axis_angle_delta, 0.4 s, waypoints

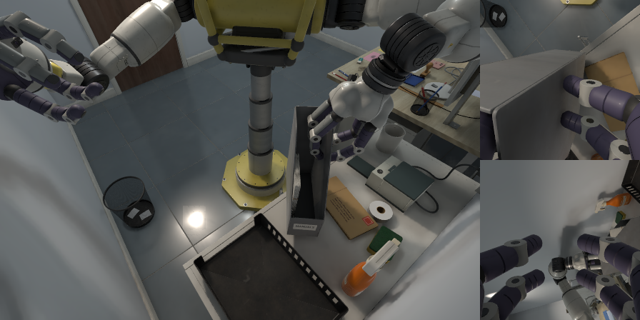R 835 -167 558, 6 99 -16, -19 -14 -97, 50, tips 29 -38 234, 29 38 235, -29 38 235, -29 -37 235. L 574 314 225, 6 -33 -94, -19 92 -34, 1, tips 30 16 230, 29 -10 229, -29 -12 230, -29 13 230. Camera 1134 241 796, -61 -21 -76, -26 96 -6

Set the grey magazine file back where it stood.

right position: 0.0 0.0 0.0; gripper: 5.0; thumb: 0.0 -0.1 0.0; index: 0.0 0.0 0.0; middle: 0.0 0.0 0.0; ring: 0.0 0.0 0.0
left position: 1.9 -0.3 0.1; rotation: -0.02 -0.07 1.00 11.4; gripper: 0.0; thumb: 0.0 -0.3 -0.2; index: 0.0 0.6 -0.3; middle: 0.0 1.1 -0.5; ring: 0.0 -1.0 -0.5
